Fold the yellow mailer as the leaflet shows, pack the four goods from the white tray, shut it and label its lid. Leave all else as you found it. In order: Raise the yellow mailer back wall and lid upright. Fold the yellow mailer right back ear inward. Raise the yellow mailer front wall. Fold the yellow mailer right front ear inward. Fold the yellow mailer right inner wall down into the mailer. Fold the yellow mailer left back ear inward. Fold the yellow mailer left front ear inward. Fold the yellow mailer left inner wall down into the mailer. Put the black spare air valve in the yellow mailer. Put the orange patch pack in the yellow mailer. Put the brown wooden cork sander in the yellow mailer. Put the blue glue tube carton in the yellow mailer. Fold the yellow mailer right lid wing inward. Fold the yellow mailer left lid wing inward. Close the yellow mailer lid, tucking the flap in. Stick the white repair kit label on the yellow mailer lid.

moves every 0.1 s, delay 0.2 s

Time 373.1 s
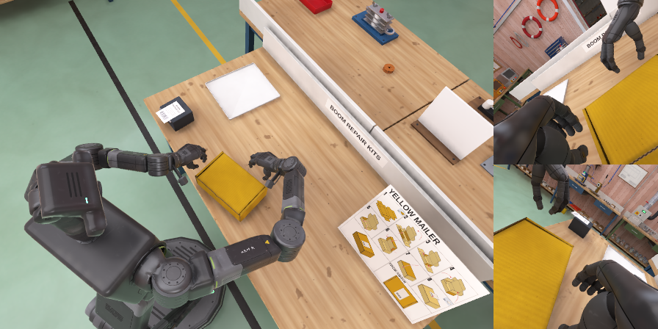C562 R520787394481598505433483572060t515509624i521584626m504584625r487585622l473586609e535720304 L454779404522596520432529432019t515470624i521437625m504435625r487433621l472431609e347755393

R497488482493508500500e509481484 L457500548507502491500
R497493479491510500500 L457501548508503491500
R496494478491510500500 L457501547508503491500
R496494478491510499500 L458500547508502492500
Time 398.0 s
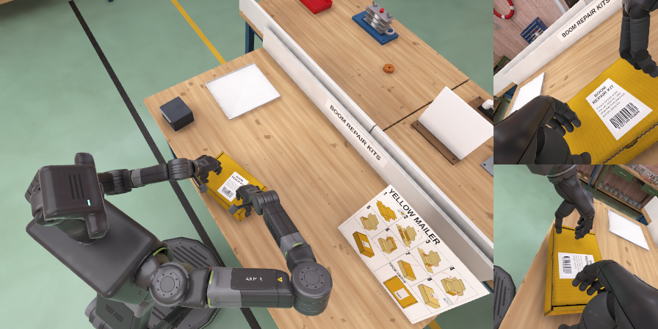C562 R508776349490599487473510596060t515509624i521584626m504585625r488584622l473587609e542697265 L468781389503600503427504432047t515484624i521422626m504422626r487422622l473421610e379771377

R543483470505519493500 L464474545498506501500
R544483468505520493500 L464473545499506502500
R542484470505519494500 L466475542499506502500
R527489480503512496500 L478483527
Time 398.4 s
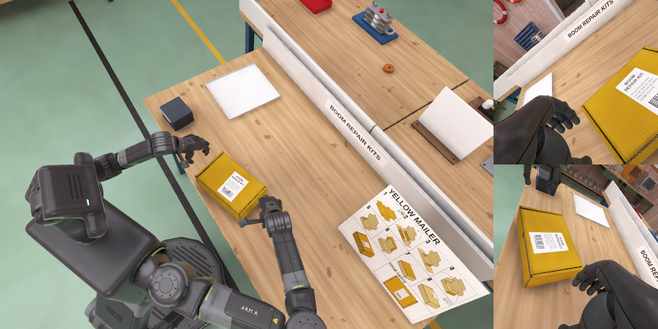C562 R526769338497600497501503600060t515509624i521584626m504585625r488584622l473587609e535701240 L454771407501600501421501438050t515486624i521421626m504420626r487420622l473419610e367765388

L490493511
R500499501500500499500 L499499502500501500500
hold
R499500501 L500500501500500500500
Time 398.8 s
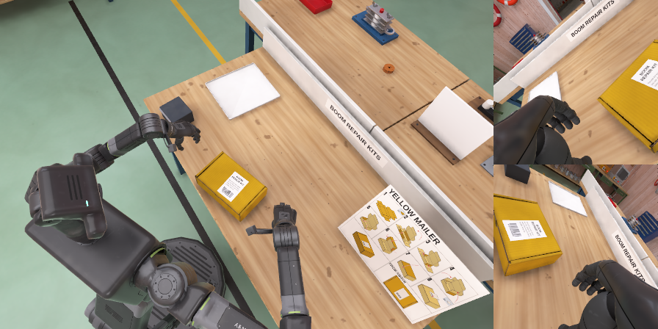C562 R533767333500600500512500599060t515509624i521584626m504585625r488584622l473587609e531703232 L448766413500600500419500441050t515486624i521421626m504420626r487420622l473419610e363761392

hold
hold
hold
hold
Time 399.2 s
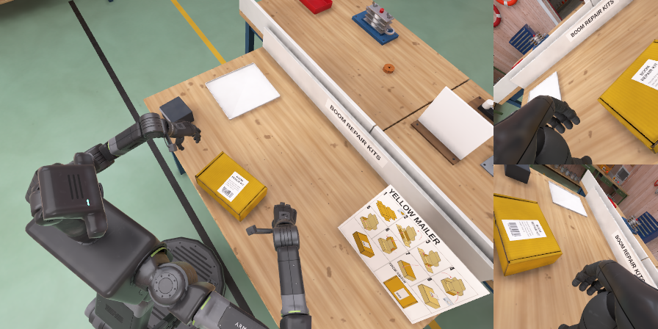C562 R533767333500600500512500599060t515509624i521584626m504585625r488584622l473587609e531703232 L448767414500600500419500441050t515486624i521421626m504420626r487420622l473419610e363761392

hold
hold
hold
hold
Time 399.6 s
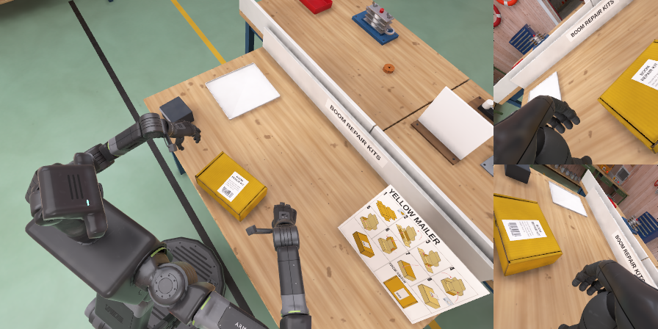C562 R533767333500600500512500599060t515509624i521584626m504585625r488584622l473587609e531703232 L448767414500600500419500441050t515486624i521421626m504420626r487420622l473419610e363761392

hold
hold
hold
hold
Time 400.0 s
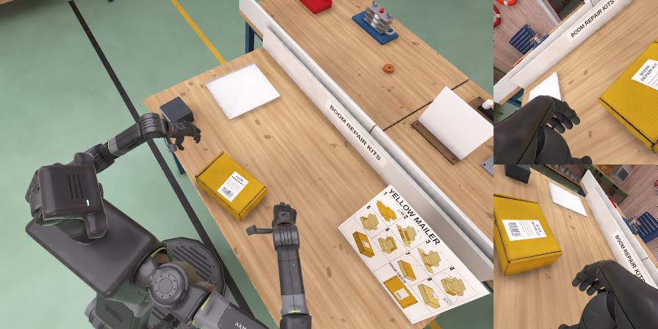C562 R533767333500600500512500599060t515509624i521584626m504585625r488584622l473587609e531703232 L448767413500600500419500441050t515486624i521421626m504420626r487420622l473419610e363761392

done
